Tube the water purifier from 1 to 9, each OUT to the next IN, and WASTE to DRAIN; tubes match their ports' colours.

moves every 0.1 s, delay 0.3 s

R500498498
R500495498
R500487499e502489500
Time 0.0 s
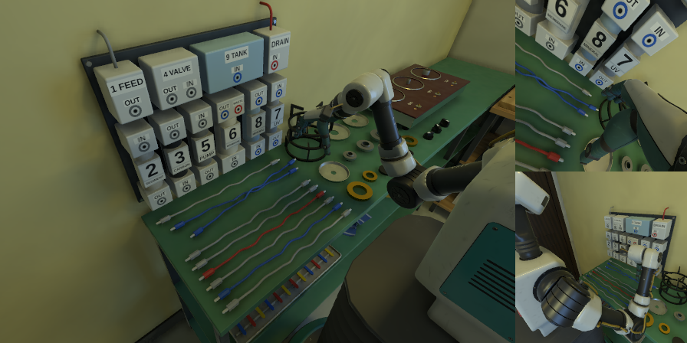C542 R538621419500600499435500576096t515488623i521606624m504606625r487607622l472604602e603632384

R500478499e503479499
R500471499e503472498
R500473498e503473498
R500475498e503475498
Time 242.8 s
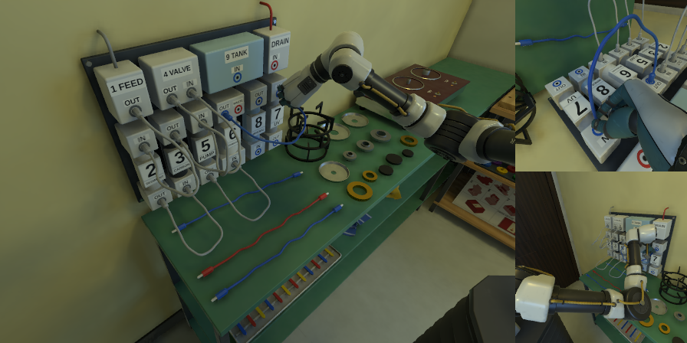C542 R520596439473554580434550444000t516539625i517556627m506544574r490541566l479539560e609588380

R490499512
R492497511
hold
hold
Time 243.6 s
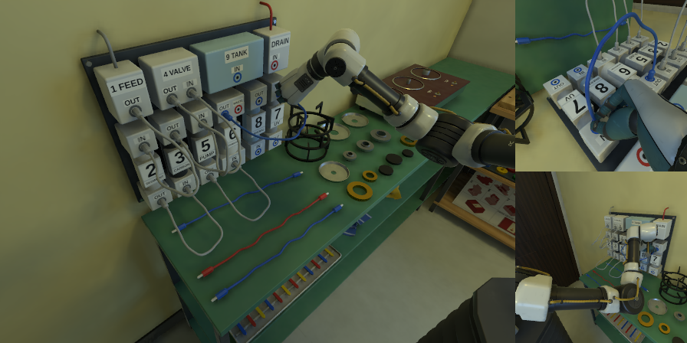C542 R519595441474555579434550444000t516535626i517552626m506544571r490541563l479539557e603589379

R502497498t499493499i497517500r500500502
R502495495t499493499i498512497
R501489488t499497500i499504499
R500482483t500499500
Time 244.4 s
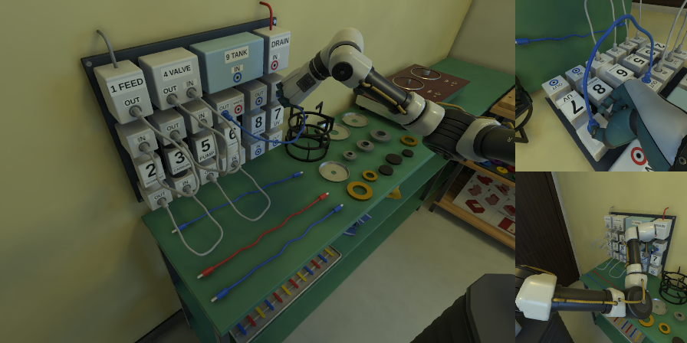C542 R519592438473553580434550444013t515528624i515567626m506544574r491540566l478539559e609587381

R525497470506516495500
R534507469507524497500
R538518470507530503500
R537525472507532510500
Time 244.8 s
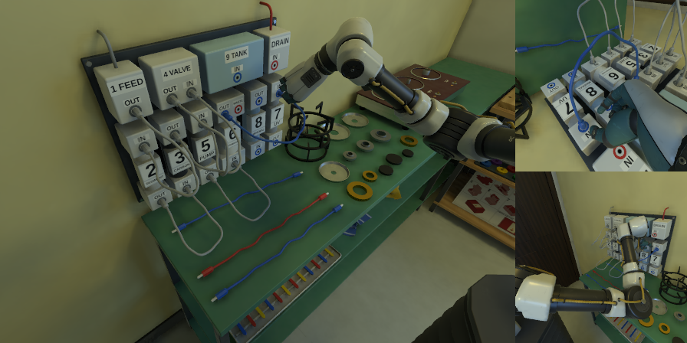C542 R524586428481552584431554451012t515528624i515566626m506544574r491540566l478539559e612588381

R531535478506532516500
R525542484505530520500
R519553490504528523500
R515559494504525524500
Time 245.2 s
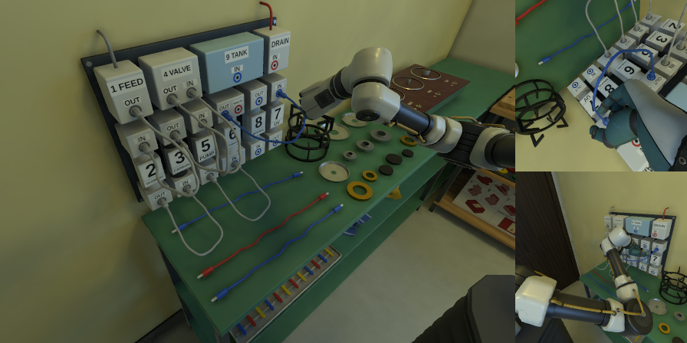C542 R540594417513543589415551488012t515528624i515566626m506544574r491540566l479539559e622598375

R510564498503522522500
R505566501502520519500
R495566506500519517500
R484560512498519515500
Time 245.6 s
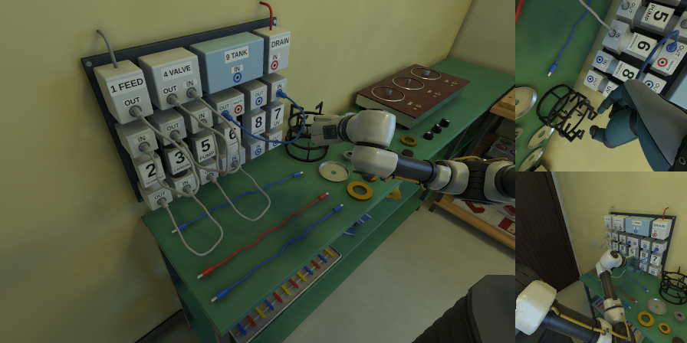C542 R548616414531548582405521524012t515528624i515566626m506544574r491540566l479539559e629616358

R470542521495520513500
R459524529492522511500
R456509531490522510500
R462504528489519508500
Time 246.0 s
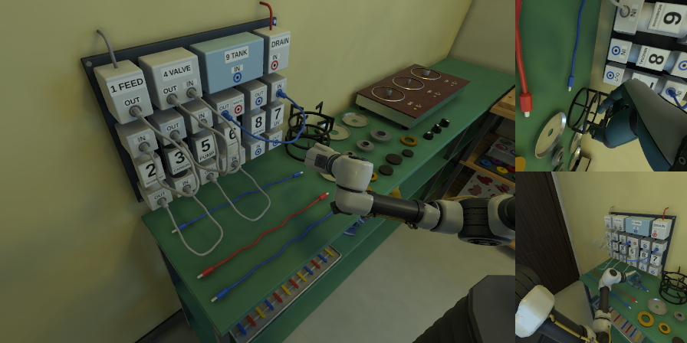C542 R547640416539556573411502546012t515528624i515566626m506544574r491540566l479539559e623624345

R478509518492512506500
R493516508
R502515501499501501500
hold
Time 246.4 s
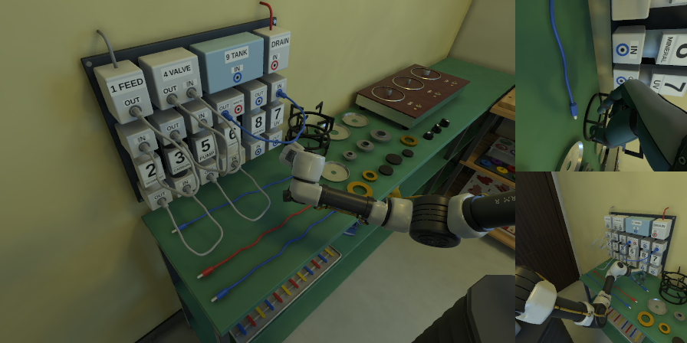C542 R531649426550570551429499570012t515528624i515566626m506544574r491540566l479539559e593619345

hold
hold
hold
R501498499
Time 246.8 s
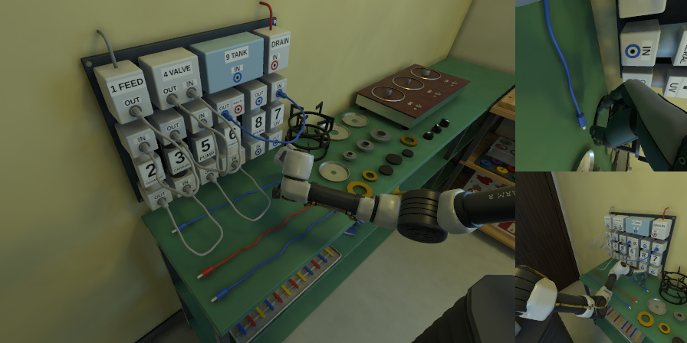C542 R529655428550573546432500574012t515528624i515566626m506544574r491540566l479539559e589617346

hold
hold
R501497500
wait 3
R501504499504500496500t500498500i500501500
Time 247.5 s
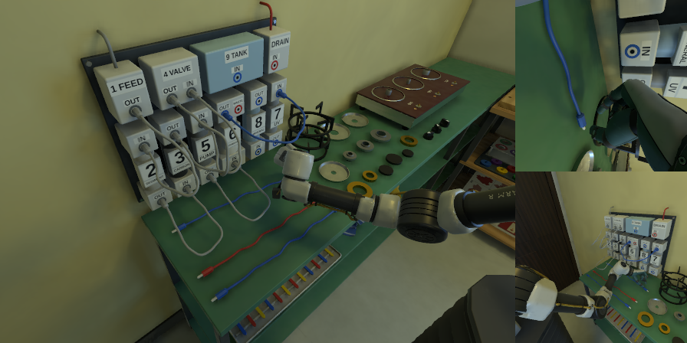C542 R529654429550573546432500574012t515528624i515566626m506544574r491540566l479539559e589617346

R501511499507500492500
R501516498508499491500
R501516499506499494500
R503515499504499496500
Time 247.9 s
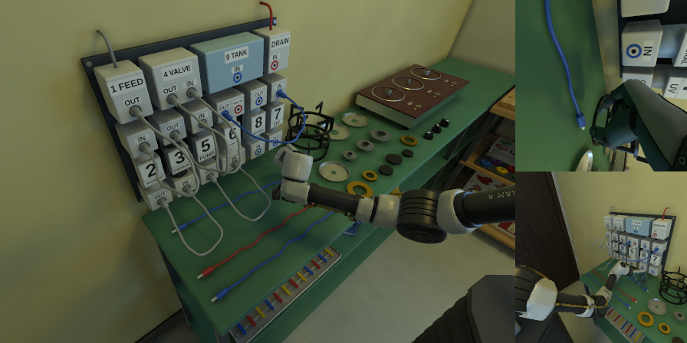C542 R529656429553570548432500574013t515527624i515567626m506544574r491540566l479539559e588617346

R503511499
R502505499
hold
hold
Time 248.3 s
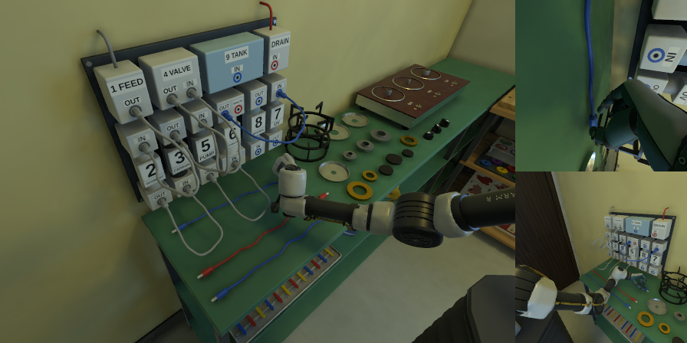C542 R530663429558561554431500573015t515526624i515567626m506544574r491540566l479539559e584617343

Rt500506500i500494500
hold
Ri500493500
Rt500505500i501493500
Rt500505500i501493500
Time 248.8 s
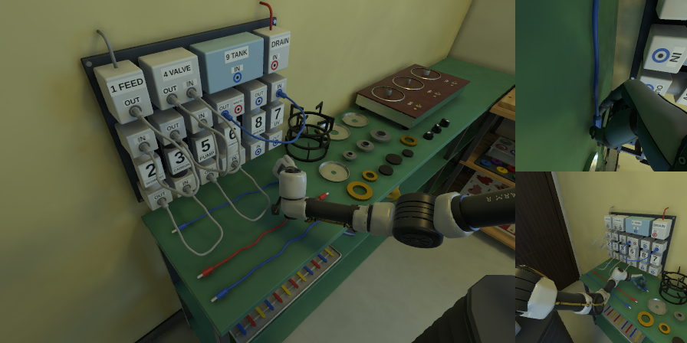C542 R530664429558561554431500573009t515530624i515563626m506544574r491540566l479539559e584617343

Rt500504499i501495498
Rt501509497i501490496m500500497r500500498l500500498
Rt502515495i503485494r500500497l501500497
Rt502515495i502487495m500500497
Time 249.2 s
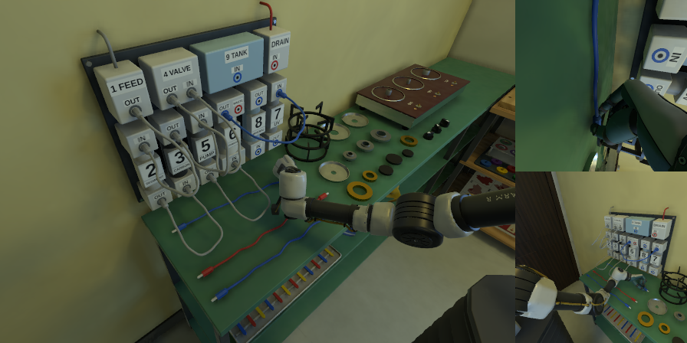C542 R530663429558561554431500573005t515531625i516559627m506544574r491540566l479539559e584617343

Rt502516495i502485495m500500497r499500497l501501497
Rm500500497r499500497
Rm500500497l500500498
Rm500500497r500501497l500500498
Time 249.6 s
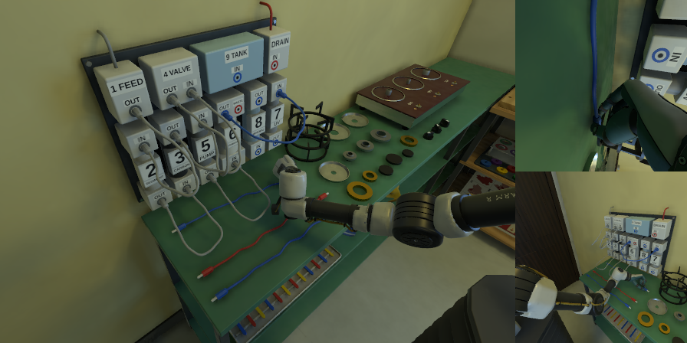C542 R530664429558561554431500573004t515532624i516558626m506544571r491540563l479539556e584617343

hold
R500492499m500500497r500501497l500501498
R500481499
R505472497500501501500m500500497r500501498l500501498
R514470494500501502500
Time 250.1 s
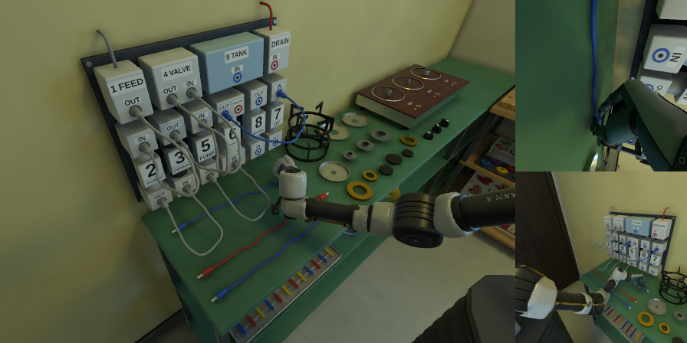C542 R530663429558561554431500573004t515532624i516558626m506544567r490541558l479540553e584617343

R529476486499500503500
R543488477499499503500m500501498r500501499l500501500
R552497468499498502500
R555497462499497501500
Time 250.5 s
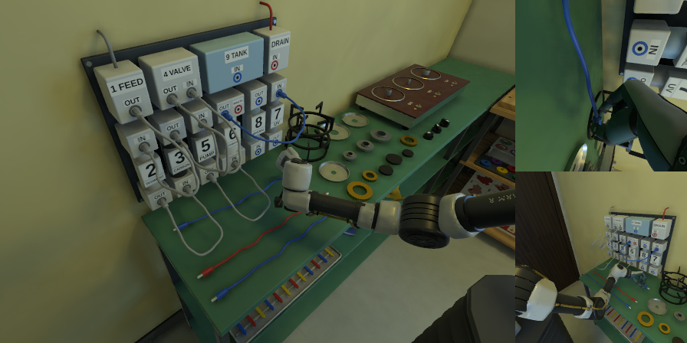C542 R535653427556563554432499573004t515532624i516558626m506544564r490542557l478541551e594621344

R554490458500496498500
R552483457501495495500
R549474460503496492500
R546466464505497490500
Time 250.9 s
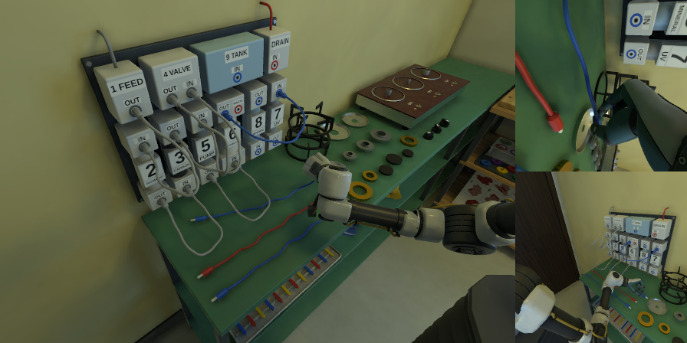C542 R554652415553565555429498570005t515532624i516558626m506545562r490543556l478542551e616625343

R543458467508498489500
R540453470509500488500
R536451473510502488500
R533448475510504488500
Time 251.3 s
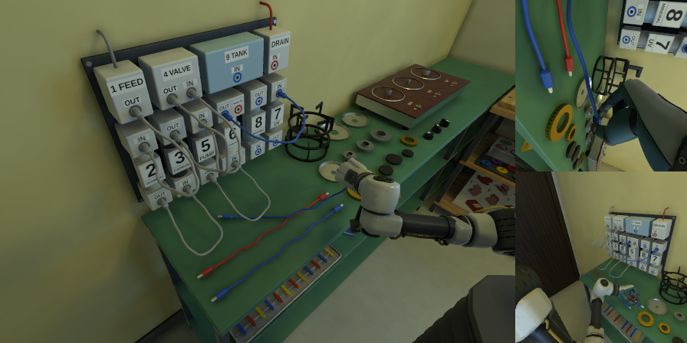C542 R576638399556554563424502565005t515532624i516558626m506545562r490543556l478542551e644623339

R528447475509505488500
R520447476506506489500
R504453477500504492500
R482464480493501497500
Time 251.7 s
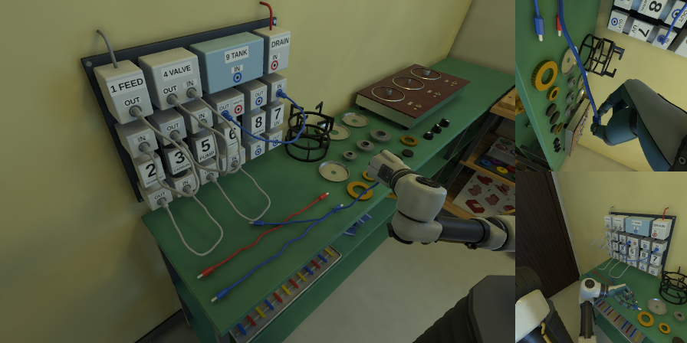C542 R591617389565536567427505568005t515532624i516558626m506545562r490543556l478542551e650622336

R462481483486497503500
R447499486481493508500
R441513489479490511500
R441522493480489511500
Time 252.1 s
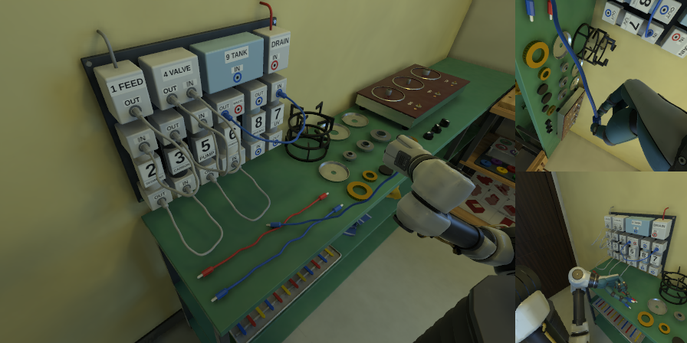C542 R587603381567538563428514568005t515532624i516558626m506545562r490543556l478542551e628631327

R445528503483486509500
R450532517489482506500
R460536531494479502500
R471539542497476498500
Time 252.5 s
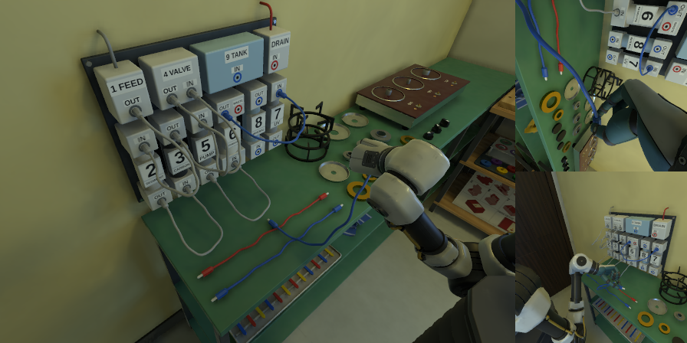C542 R563612378551563558416521551005t515532624i516558626m506545562r490543556l478542551e608631322

R480540547498473495500
R487540548497472494500t503516495i502486495
R490537546494471494500
R491532543492471495500
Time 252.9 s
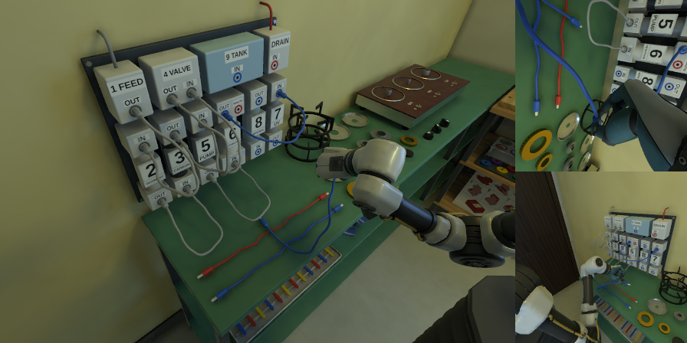C542 R549626391535566566406524525005t515532624i516558626m506545562r490543556l478542551e617628337

R490524539491472497500
R488516536491474500500
R486507533492475503500
R486501530494476505500
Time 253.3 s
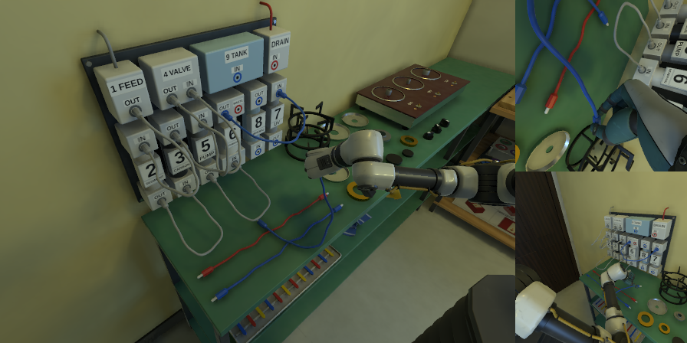C542 R543642411511571570408533481005t515532625i516558626m506545562r490543556l478542551e636605368

R487497527497478507500
R489496522499480508500
R489495519501483508500
R487494519502485508500
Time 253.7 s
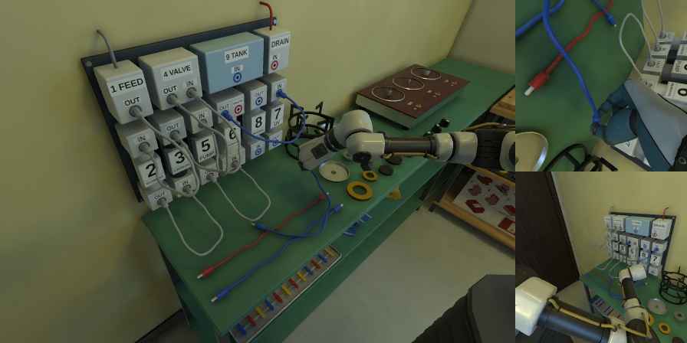C542 R536644424485576563418526449005t515532625i516558626m506545562r490543556l478542551e635591378

R484495520503487507500
R479497520502490505500
R478498518501493503500
R480498515
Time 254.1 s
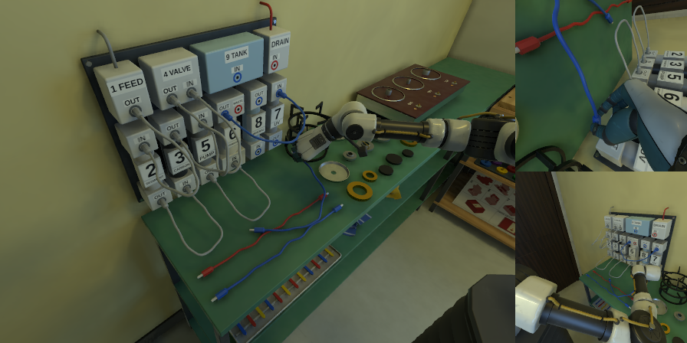C542 R529642432463572559428519433005t515532625i516558626m506545562r490543556l478542551e630590379

R488498511
R495498504501500500500
hold
hold
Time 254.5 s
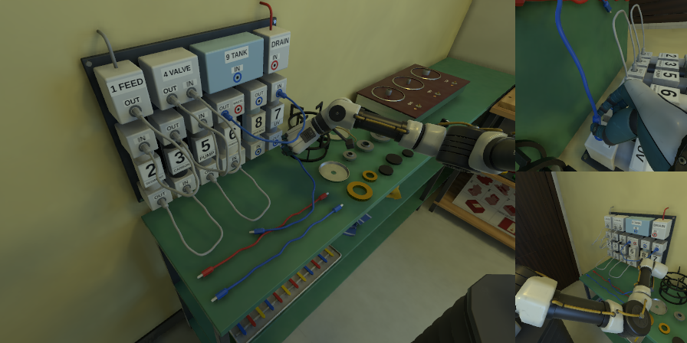C542 R522642438458571557432517428005t515532625i516558626m506545562r490543556l478542551e618595377

R501497499
R500497499501500501500
R500497500503500503500
R499498501506499506500
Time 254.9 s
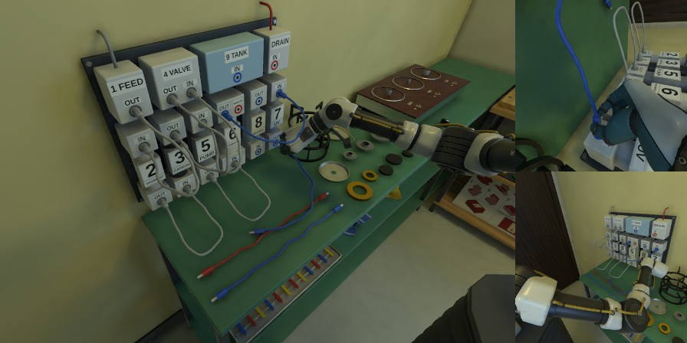C542 R521642439458570557432517428005t515532625i516558626m506545562r490543556l478542551e615596377

R498498502
R497498502
R496498503
R496498504
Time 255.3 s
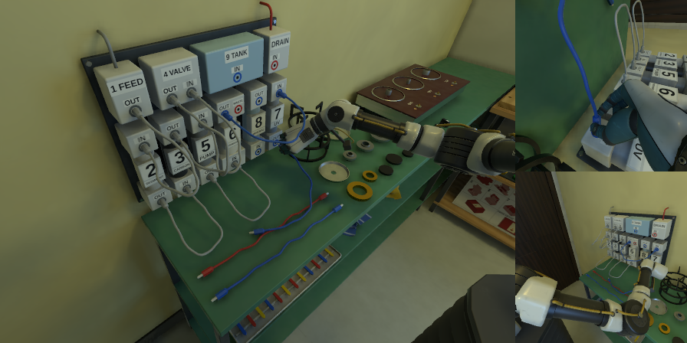C542 R520642440453565560432517429005t515532625i516558626m506545562r490543556l478542551e617596377

hold
hold
R501498499
hold
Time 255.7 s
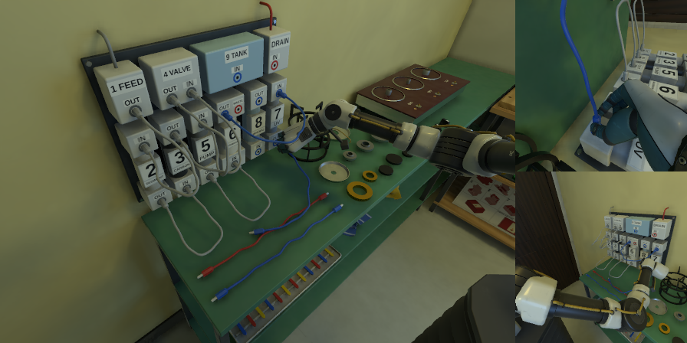C542 R519642442453565560432517429004t516532624i516558626m506545562r490543556l478542551e613596376

hold
R498498501t503524491i504479491m500499501
R496498503t504530487i506473487
R495497505t504530487i506472486
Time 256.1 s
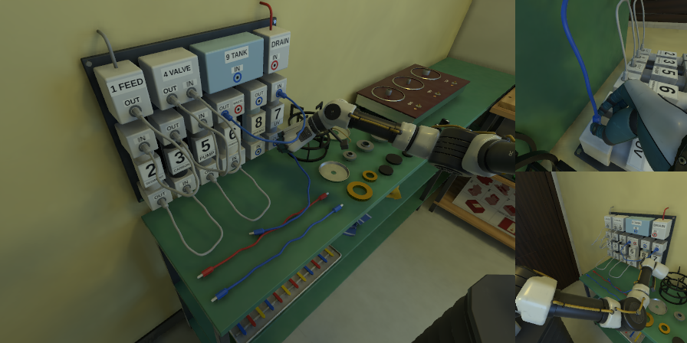C542 R519642442453565560432517429004t516532624i516558626m506545562r490543556l478542551e613596376

R495497506t503530487i506471486
Rt502530487
Rm500501499
hold
